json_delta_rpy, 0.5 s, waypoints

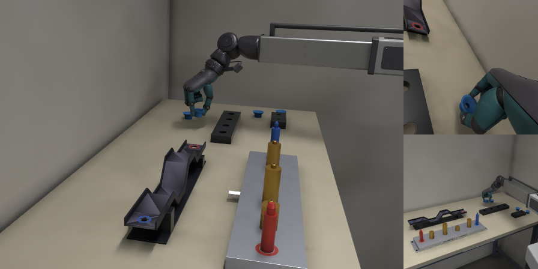R 838 287 876, 0 0 -100, 50 87 0, 6, tips 15 26 121, 17 61 122, 7 32 78, -8 29 69, -17 31 61. Base. Camera 122 1294 1214, 54 -78 -32, -81 -58 4

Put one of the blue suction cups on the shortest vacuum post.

{"arm": {"position": {"x": -84.0, "y": 59.1, "z": 61.3}, "rotation": {"roll": 0.0, "pitch": 0.1, "yaw": 0.1}, "grip": 0.00, "thumb": {"thumb_x": 3.0, "thumb_y": 18.0, "thumb_z": -5.0}, "index": {"index_x": 2.1, "index_y": -14.7, "index_z": -4.4}, "middle": {"middle_x": 0.0, "middle_y": -0.9, "middle_z": -6.6}, "ring": {"ring_x": 0.2, "ring_y": -0.7, "ring_z": -6.2}, "little": {"little_x": 0.0, "little_y": 0.0, "little_z": -3.0}}}
